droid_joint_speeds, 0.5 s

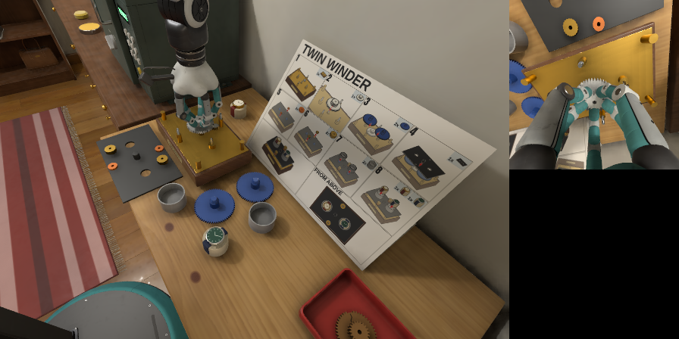R joints -31 54 98 0 29 5, 524 274 97, 0 0 -100, 90 44 0, 23, tips 0 -19 147, 18 -6 147, 12 16 147, -11 16 147, -18 -6 146. Torso joints 861. Camera 396 -240 505, 33 57 -76, 89 -45 5

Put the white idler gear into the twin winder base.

[0.00, 0.02, -0.01, 0.00, -0.01, 0.00, 0.95, 0.000, 0.000, 0.000, 0.000, 0.000, 0.000, 0.000, 0.000, 0.000, 0.000, 0.000, 0.000, 0.000, 0.000, 0.000, 0.000]
